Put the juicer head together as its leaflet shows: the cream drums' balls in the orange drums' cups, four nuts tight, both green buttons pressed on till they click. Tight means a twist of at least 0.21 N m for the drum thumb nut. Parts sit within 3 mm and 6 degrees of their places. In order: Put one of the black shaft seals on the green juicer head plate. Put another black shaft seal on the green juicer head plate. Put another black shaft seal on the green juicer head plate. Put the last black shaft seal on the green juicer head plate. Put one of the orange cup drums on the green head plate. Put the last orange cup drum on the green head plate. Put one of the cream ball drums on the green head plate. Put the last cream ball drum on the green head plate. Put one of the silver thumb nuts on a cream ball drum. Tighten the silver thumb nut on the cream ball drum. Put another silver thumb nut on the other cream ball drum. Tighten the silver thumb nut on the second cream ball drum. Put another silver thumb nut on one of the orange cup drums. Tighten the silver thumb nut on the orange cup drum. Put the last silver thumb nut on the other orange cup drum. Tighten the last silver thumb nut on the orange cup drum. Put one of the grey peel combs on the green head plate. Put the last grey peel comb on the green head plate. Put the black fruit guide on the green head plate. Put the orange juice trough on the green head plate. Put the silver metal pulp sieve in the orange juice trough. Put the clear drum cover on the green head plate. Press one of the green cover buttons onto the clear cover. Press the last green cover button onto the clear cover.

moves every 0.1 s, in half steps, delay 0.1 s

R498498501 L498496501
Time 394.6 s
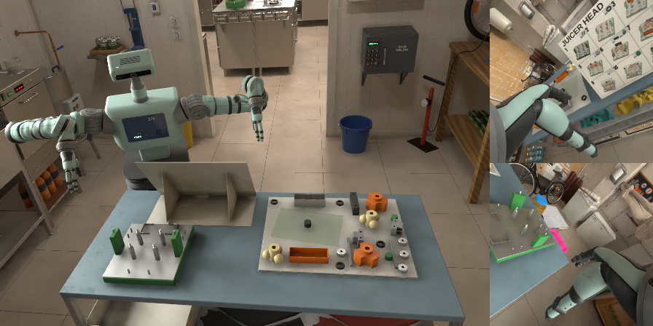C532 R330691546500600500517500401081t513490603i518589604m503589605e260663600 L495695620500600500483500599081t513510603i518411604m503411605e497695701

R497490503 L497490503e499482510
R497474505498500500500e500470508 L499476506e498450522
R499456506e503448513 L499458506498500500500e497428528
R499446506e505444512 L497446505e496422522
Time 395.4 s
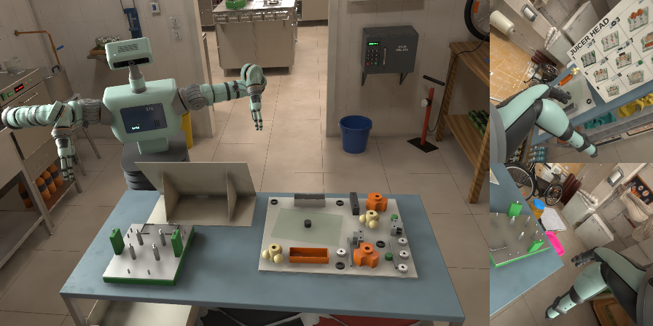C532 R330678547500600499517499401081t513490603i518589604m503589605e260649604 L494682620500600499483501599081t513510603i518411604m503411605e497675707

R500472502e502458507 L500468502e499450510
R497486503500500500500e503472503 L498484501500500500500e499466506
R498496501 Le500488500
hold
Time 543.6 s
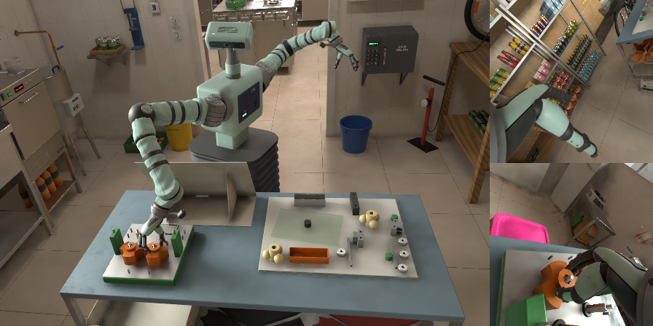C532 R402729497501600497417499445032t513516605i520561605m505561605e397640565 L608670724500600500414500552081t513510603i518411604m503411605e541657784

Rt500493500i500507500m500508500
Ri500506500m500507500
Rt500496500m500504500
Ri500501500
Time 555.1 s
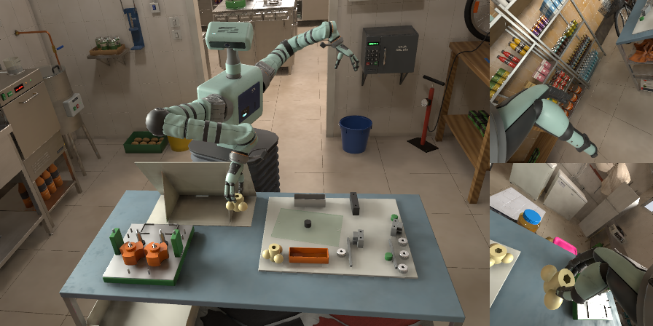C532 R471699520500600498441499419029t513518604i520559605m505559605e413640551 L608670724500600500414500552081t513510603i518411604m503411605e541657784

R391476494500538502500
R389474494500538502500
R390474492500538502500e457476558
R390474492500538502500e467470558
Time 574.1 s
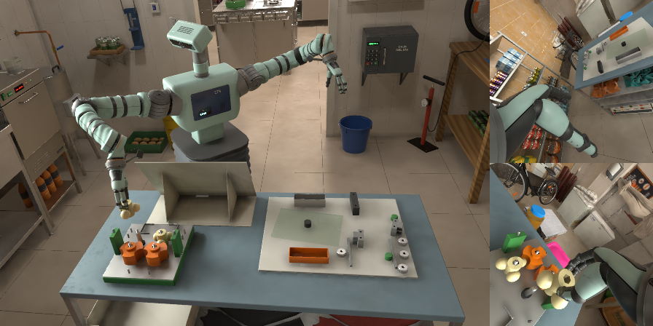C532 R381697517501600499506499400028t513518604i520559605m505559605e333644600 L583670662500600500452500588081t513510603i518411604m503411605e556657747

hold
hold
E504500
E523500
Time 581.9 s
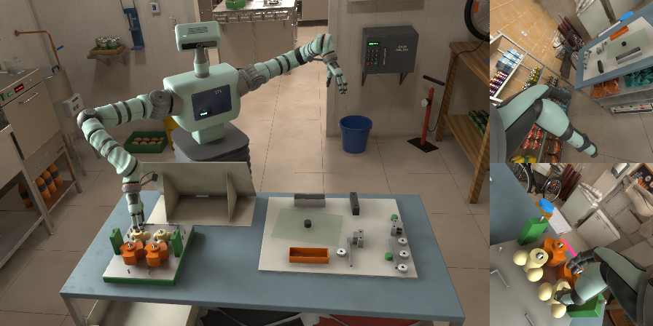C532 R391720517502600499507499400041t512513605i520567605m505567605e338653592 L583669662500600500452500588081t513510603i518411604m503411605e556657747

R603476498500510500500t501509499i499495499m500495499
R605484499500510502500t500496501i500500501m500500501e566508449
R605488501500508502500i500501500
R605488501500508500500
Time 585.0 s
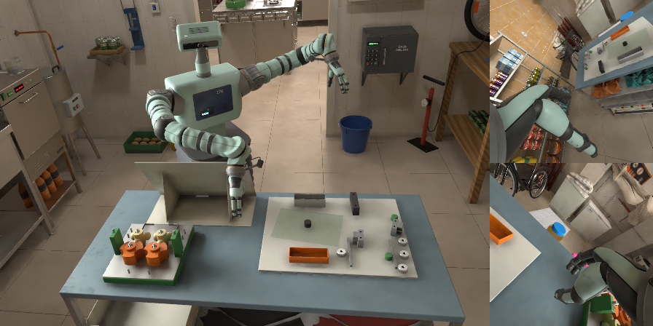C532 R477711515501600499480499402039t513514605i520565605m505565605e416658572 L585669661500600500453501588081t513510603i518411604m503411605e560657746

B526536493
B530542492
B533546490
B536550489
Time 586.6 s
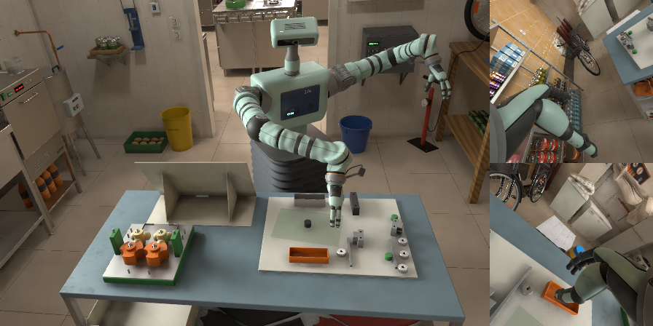C532 R554711494500600499469499405039t513514605i520565605m505565605e497658558 L679670627500600500463500593081t513510603i518411604m503411605e661657715

B506508498
hold
hold
hold
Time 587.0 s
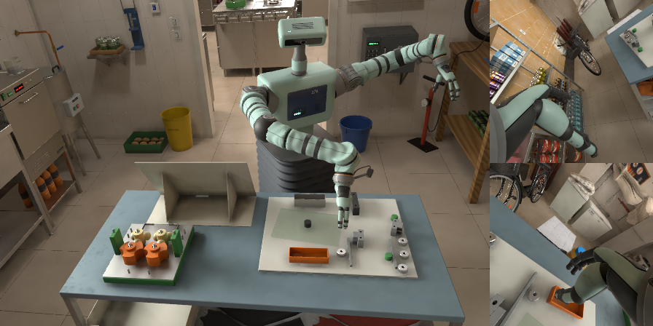C532 R558711493500600499469499405039t513514605i520565605m505565605e502658557 L684670625500600500463500593081t513510603i518411604m503411605e666657713

hold
hold
hold
hold
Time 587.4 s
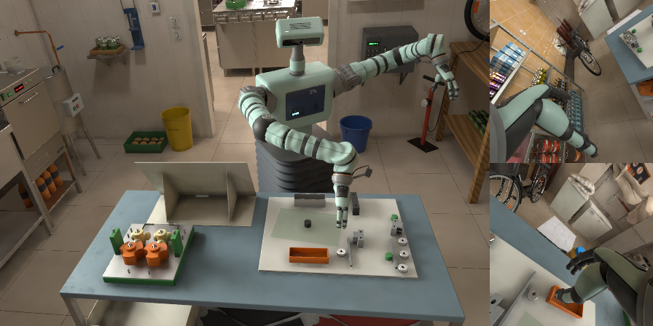C532 R558711493500600499469499405039t513514605i520565605m505565605e503658557 L683670625500600500463500593081t513510603i518411604m503411605e666657713

hold
hold
hold
E490500
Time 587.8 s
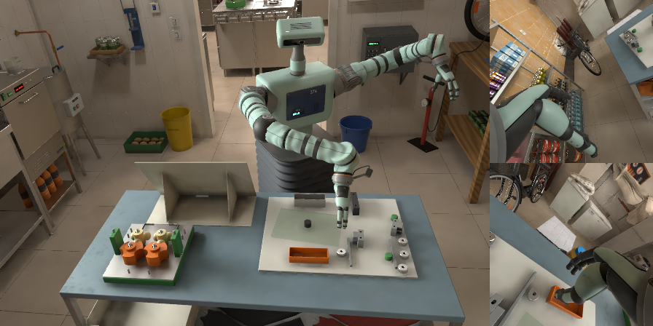C532 R558711493500600499469499405039t513514605i520565605m505565605e502658557 L683670625500600500463500593081t513510603i518411604m503411605e666657713

E465500
E432500
E404500
E391500
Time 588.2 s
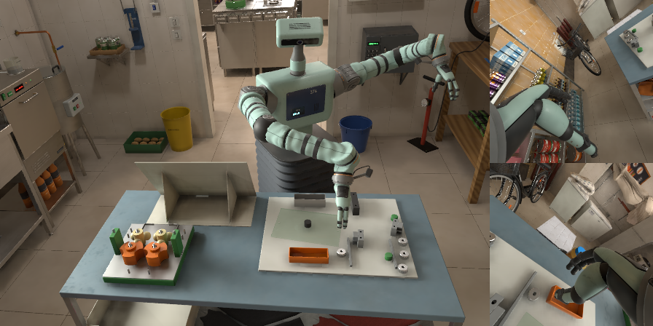C532 R558711493500600499469499405039t513514605i520565605m505565605e503658557 L683670625500600500463500593081t513510603i518411604m503411605e666657713

E397500
E423500
hold
hold
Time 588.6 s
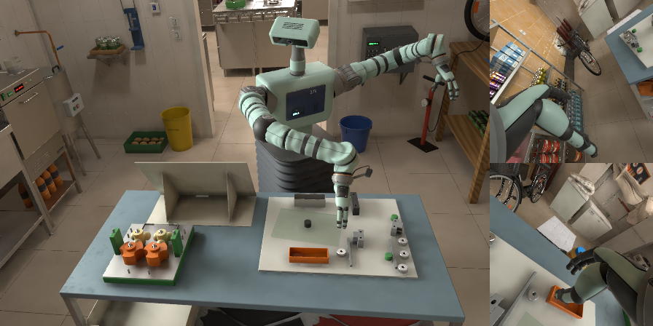C532 R558711493500600499469499405039t513514605i520565605m505565605e502658557 L683670625500600500463500593081t513510603i518411604m503411605e666657713

hold
hold
hold
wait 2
R497516502
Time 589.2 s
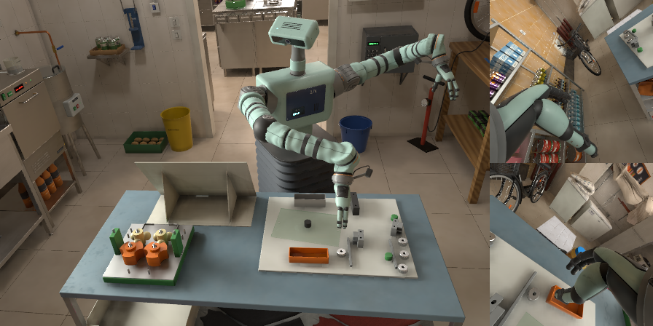C532 R558711493500600499469499405039t513514605i520565605m505565605e502658557 L683670625500600500463500593081t513510603i518411604m503411605e666657713

R498538504e510512500
R498554504
R496558505
R496554505
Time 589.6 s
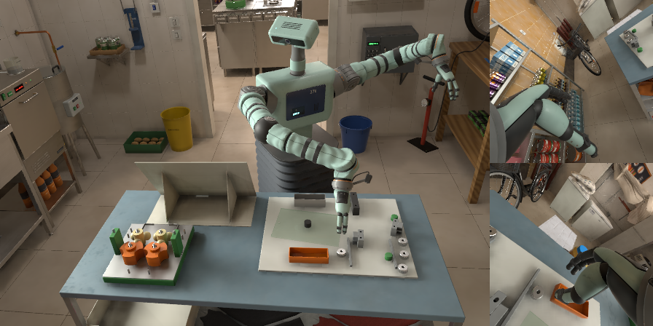C532 R558719494500600499469499405039t513514605i520565605m505565605e504660558 L683670625500600500463500593081t513510603i518411604m503411605e666657713

R495546503502500499500
R498534504
R498524504
R497514502
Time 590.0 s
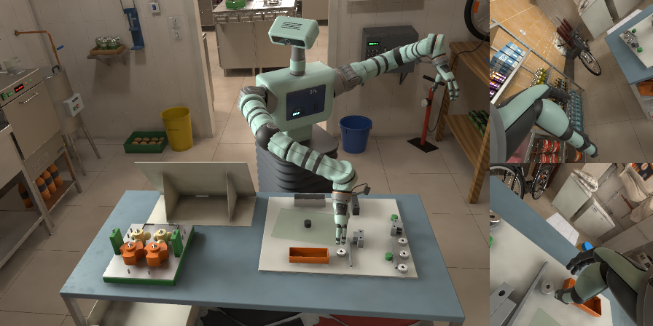C532 R558729494500600500469500405039t513514605i520565605m505565605e505667558 L683670625500600500463500593081t513510603i518411604m503411605e666657713

R497508502
hold
hold
hold
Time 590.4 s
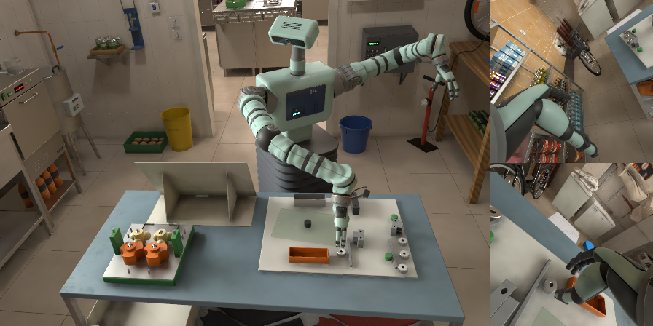C532 R558732494500600500469500405039t513514605i520565605m505565605e505668558 L683670625500600500463500593081t513510603i518411604m503411605e666657713

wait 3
R498518501500502500500
R498538501
R498546501e517526507
R498548501498500501500e523526508
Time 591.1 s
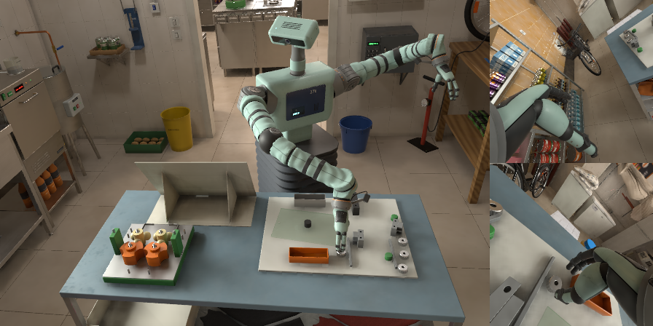C532 R558738494500600501468501405039t513514605i520565605m505565605e506671559 L683670625500600500463500593081t513510603i518411604m503411605e666657713

R498538501
R498524501
R497510502
hold
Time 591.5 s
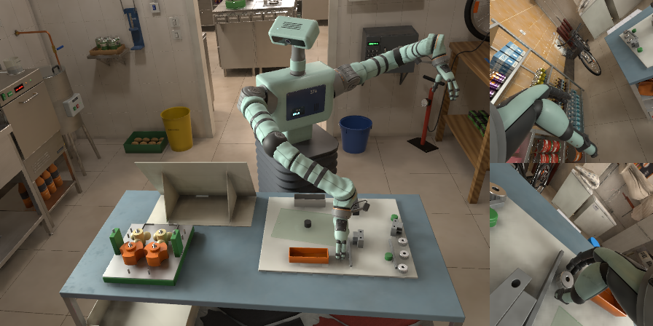C532 R558746494499600500468500405039t513514605i520565605m505565605e510676560 L683670625500600500463500593081t513510603i518411604m503411605e666657713

hold
Rt500504500i500497500m500497500
Rt500506500i500495500m500495500
Rm500495500
Rt500505500i500496500m500495500
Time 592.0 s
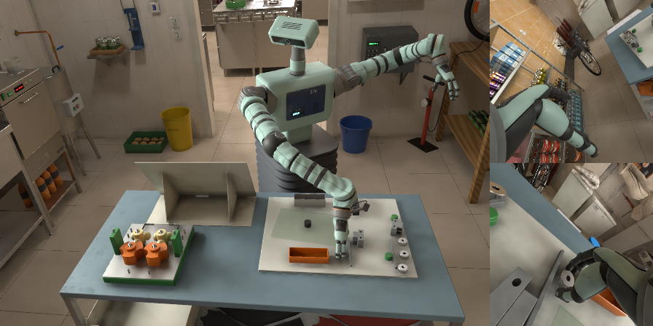C532 R558746494499600500468500405032t513517605i520562605m505562605e510676560 L683670625500600500463500593081t513510603i518411604m503411605e666657713

Rt500505500i500496500m500495500
Rt500505500i500496500m500495500
Rt500503499i500496500m500499499
Rt500503499i500499500m500498499
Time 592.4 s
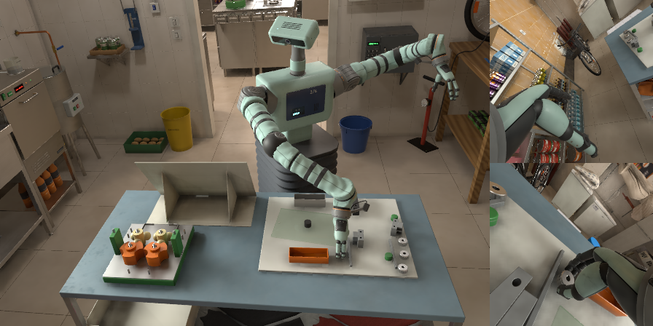C532 R558746494499600500468500405024t513521605i520558605m505558606e510676560 L683670625500600500463500593081t513510603i518411604m503411605e666657713

Rt500507498i500498500m500497499
Rt501512497i499497499m500494498
Ri499496499
Ri499495498m500494498
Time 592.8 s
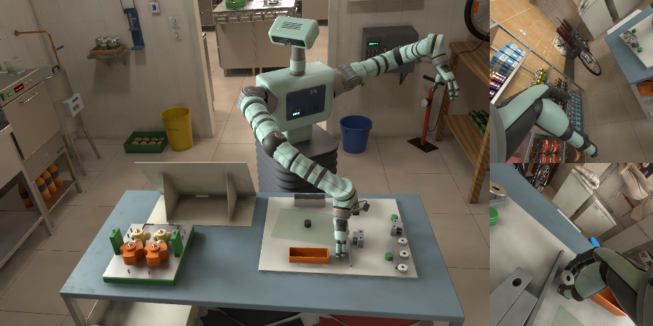C532 R558746494499600500468500405023t513522604i520558605m505558605e510676560 L683670625500600500463500593081t513510603i518411604m503411605e666657713

hold
R497492502i500495499
R497484502t501511497
R497478502
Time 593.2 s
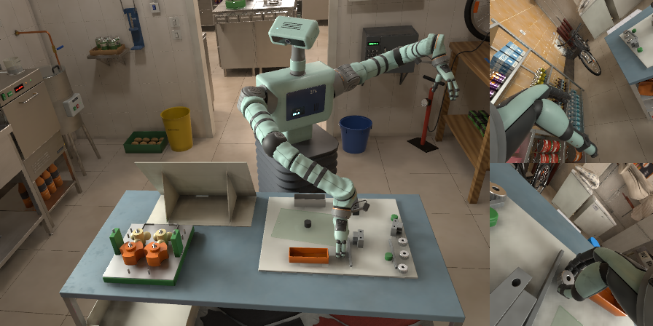C532 R558745494499600500468500405023t513522604i520558605m505557605e510676560 L683670625500600500463500593081t513510603i518411604m503411605e666657713

R497476502
R497474500
R498474501
R497484502
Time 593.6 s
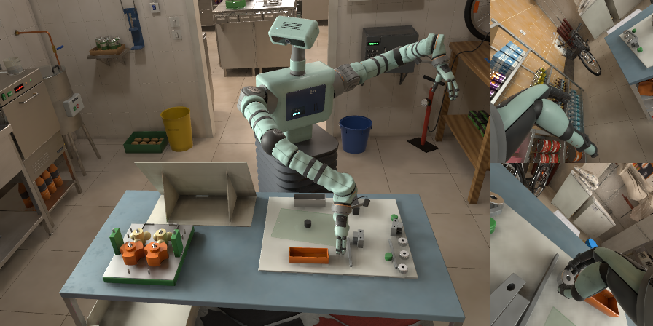C532 R558740494500600500468500405022t513523604i520558605m505557605e508673559 L683670625500600500463500593081t513510603i518411604m503411605e666657713

hold
hold
hold
R475484506500498500500
R451472510500496500500
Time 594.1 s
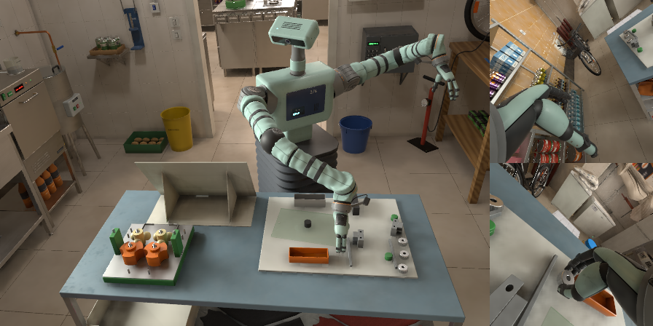C532 R558740494499600500468500405022t513523604i520558605m505557605e508672559 L683670625500600500463500593081t513510603i518411604m503411605e666657713

R427468515502492499500
R411468519502490499500
R400468521500490500500
R395468520500490500500
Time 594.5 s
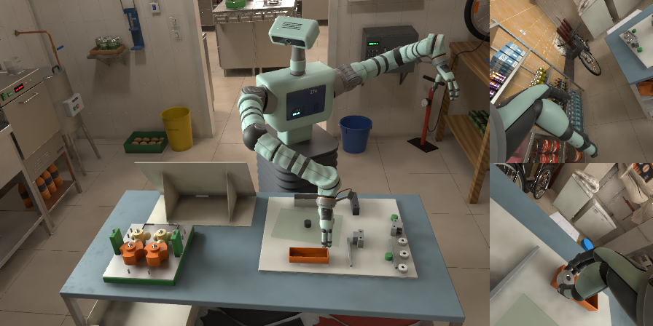C532 R544734497500600500473500404022t513523604i520558605m505557605e490664556 L683670625500600500463500593081t513510603i518411604m503411605e666657713

R395468520502490499500
R395470520503490500500e396480529
R395470520503490500500e402480537
R395470520502490499500
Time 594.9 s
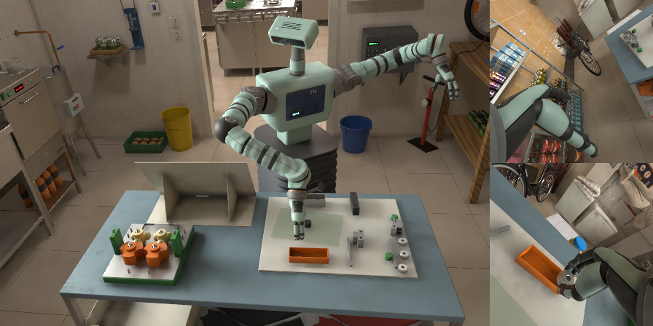C532 R522728501500600499481499402022t513523604i520558605m505557605e466657561 L683670625500600500463500593081t513510603i518411604m503411605e666657713

R395468520500490500500
R396470522501490502500
R396468522503488500500
R397470521502490499500
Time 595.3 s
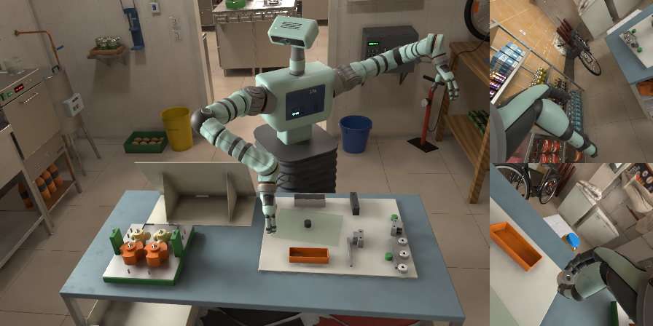C532 R502722504500600499487499401022t513523604i520558605m505557605e446651572 L683670625500600500463500593081t513510603i518411604m503411605e666657713

R402470520500490500500
R408472518500490500500
R421476516502492499500
R434480514501494502500
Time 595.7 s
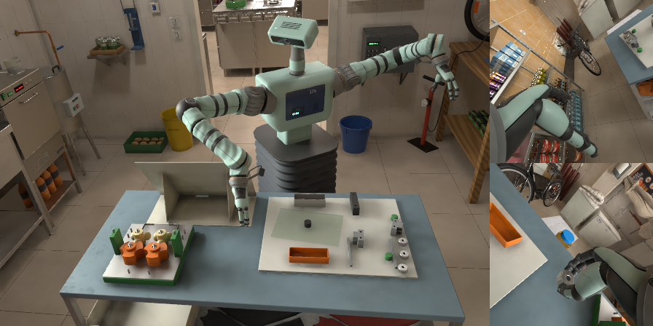C532 R480716508500600499496499400022t513523604i520558605m505557605e433647586 L683670625500600500463500593081t513510603i518411604m503411605e666657713

R449484511501496502500
R464488508
R481492504500498500500
hold
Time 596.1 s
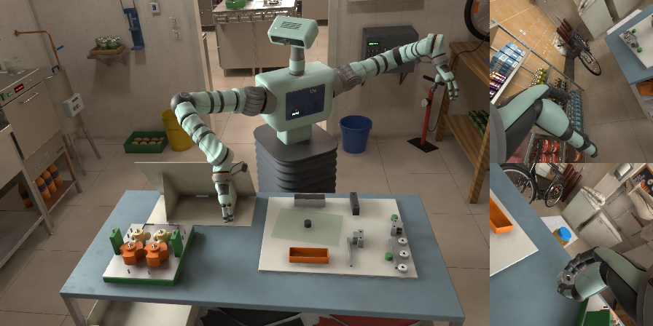C532 R466713510500600500500500400022t513523604i520558605m505557605e428644593 L683670625500600500463500593081t513510603i518411604m503411605e666657713

R500496503
hold
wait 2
R501496502
R504496502
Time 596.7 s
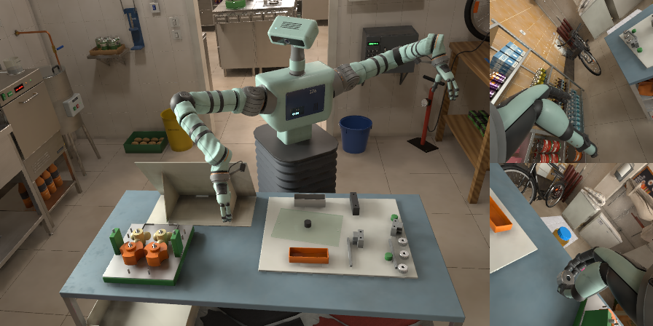C532 R465712511500600500501500400022t513523604i520558605m505557605e428644594 L683670625500600500463500593081t513510603i518411604m503411605e666657713

hold
hold
hold
B499499501
Rt501510498i499494499 B496495503
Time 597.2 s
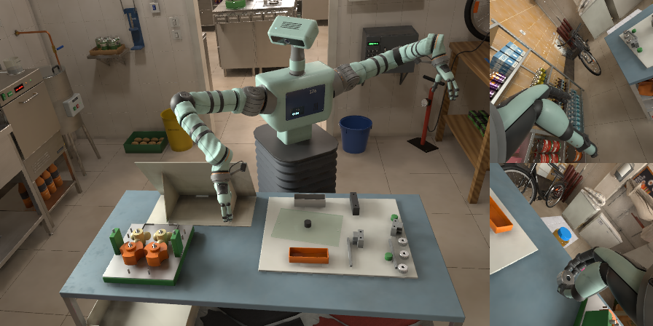C532 R466712511500600500501500400022t513523604i520558605m505557605e428644593 L683670625500600500463500593081t513510603i518411604m503411605e666657713

B491490505
B486484508
B481478510
B477473513
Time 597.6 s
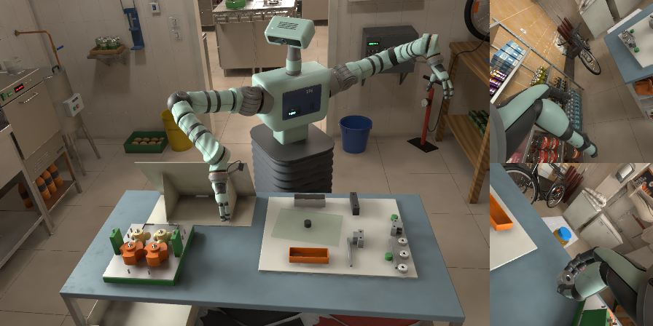C532 R463712511499600500503500400023t513522605i520557605m505557605e424644594 L678670630500600500461500592081t513510603i518411604m503411605e660657717

B473469516
B469464518
R498498501 B465460519
B463456521
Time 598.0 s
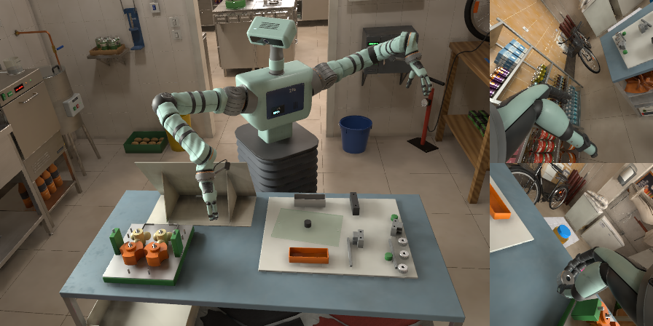C532 R453712514500600500507500400023t513522605i520557605m505557605e410644594 L663670642500600500458500591081t513510603i518411604m503411605e641657728

B460453523
B458450525
B457448526
B455447526
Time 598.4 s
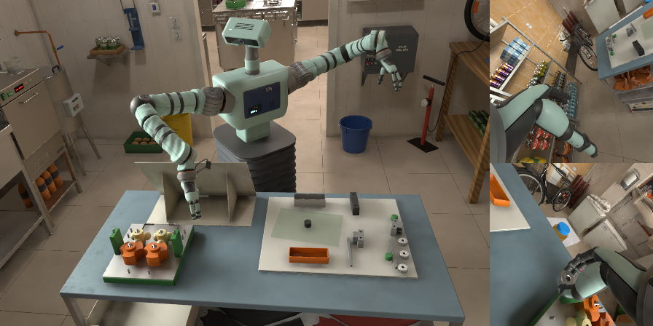C532 R439712516500600500514500401023t513522605i520557605m505557605e390644594 L639670659500600500451500587081t513510603i518411604m503411605e611657744

B454446526
B455446526
B455446527
B455447526
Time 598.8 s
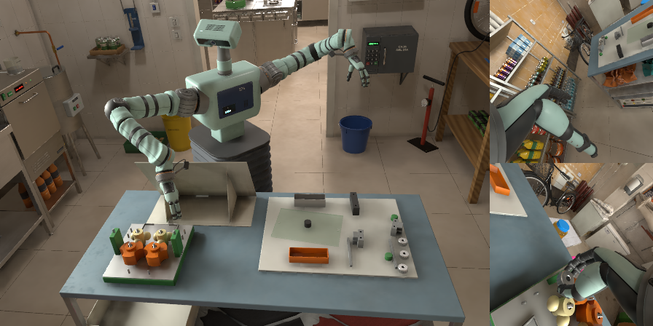C532 R419712518500600500523500403023t513522605i520557605m505557605e367644591 L605670678500600500444500583081t513510603i518411604m503411605e575657758

B456448525
B458450524
B460453523
B463457521
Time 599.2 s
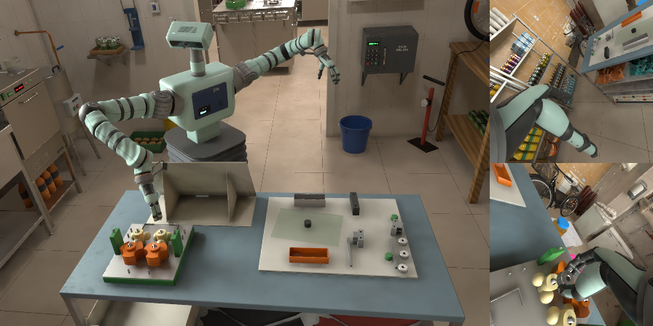C532 R404712518500600500529500404023t513522605i520557605m505557605e345644586 L579669690500600500438500579081t513510603i518411604m503411605e539657770

B467461520
B470464518
B473469515
B478474513
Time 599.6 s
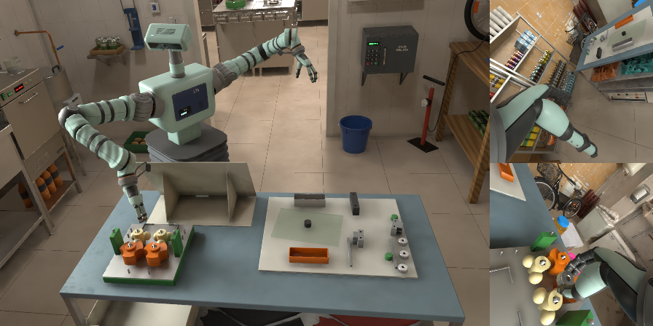C532 R390713517500600500536500407023t513522605i520557605m505557605e328644582 L553669701500600500433500574081t513510603i518411604m503411605e510657777

B482479510
B486484508
B491490505
B496496502
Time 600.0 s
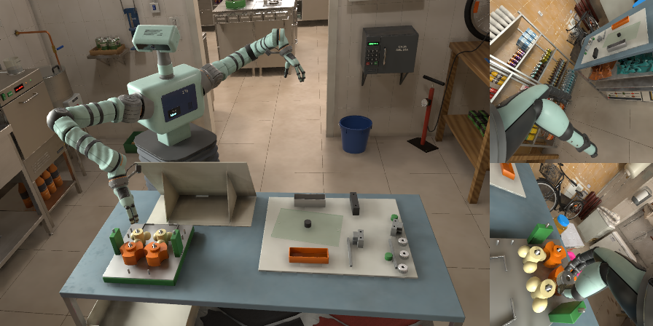C532 R383713516500600500538500408023t513522605i520557605m505557605e318644579 L541669705500600500431501572081t513510603i518411604m503411605e494657780

hold
hold
hold
hold
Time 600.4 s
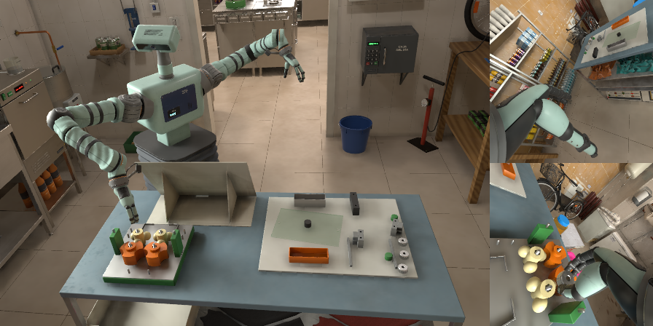C532 R384712516500600500539500408023t513522605i520557605m505557605e317644579 L542670705500600500431500572081t513510603i518411604m503411605e492657780

hold
hold
hold
hold
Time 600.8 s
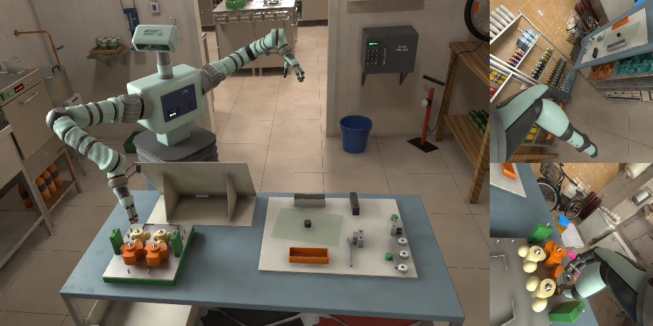C532 R383712516500600500538500408023t513522605i520557605m505557605e317644579 L541669705500600500431500572081t513510603i518411604m503411605e493657780

hold
E514500
E541500
E574500
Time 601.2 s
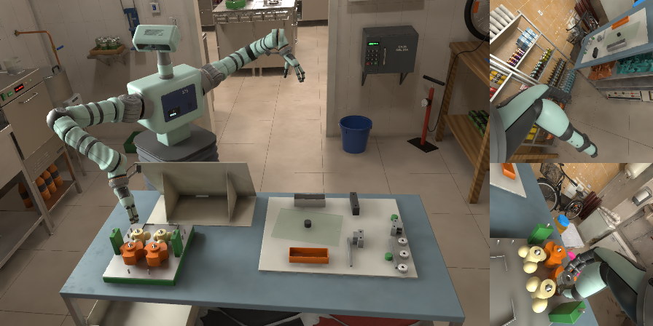C532 R384712516500600500538500408023t513522605i520557605m505557605e317644579 L541670705500600500431500572081t513510603i518411604m503411605e493657780

E598500
E604500
E590500
E559500
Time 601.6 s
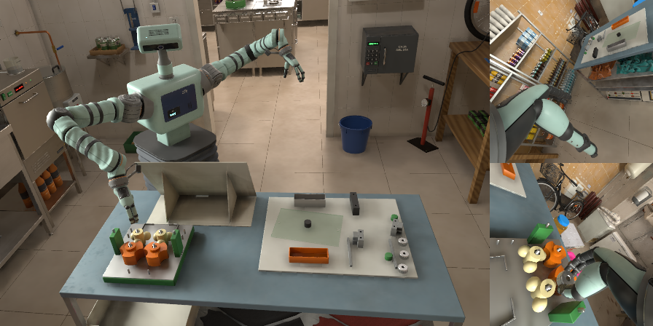C532 R384712516500600500538500408023t513522605i520557605m505557605e317644579 L541670705500600500431500572081t513510603i518411604m503411605e493657780

hold
hold
hold
hold
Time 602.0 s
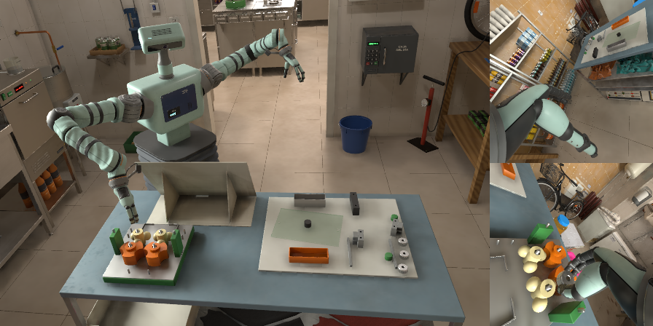C532 R384712516500600500538500408023t513522605i520557605m505557605e317644579 L541670705500600500431500572081t513510603i518411604m503411605e493657780

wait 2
R499514504
R498532506i499494498m500495499
R498532506
R500526504
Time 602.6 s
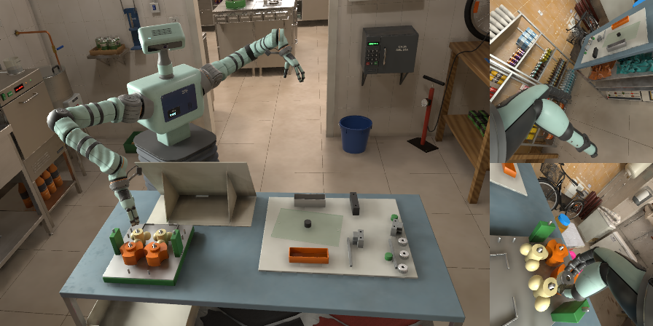C532 R384716517500600500539500408022t513522605i520557605m505557605e318645578 L541670705500600500431500572081t513510603i518411604m503411605e493657780

R501516503
R499506502
hold
hold
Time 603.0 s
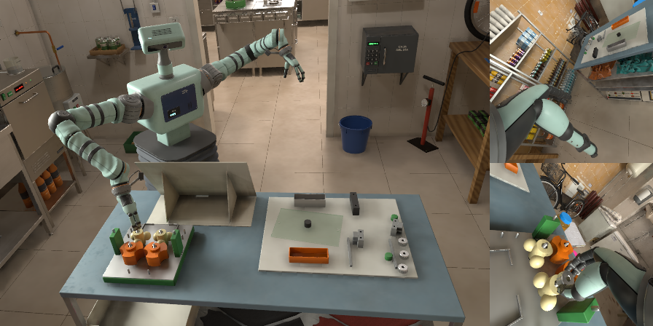C532 R384721517500600500538500408022t513522605i520557605m505557606e319646577 L541670705500600500431500572081t513510603i518411604m503411605e493657780

R497496501
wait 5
R497500501
R497502501
R497504501497500501500
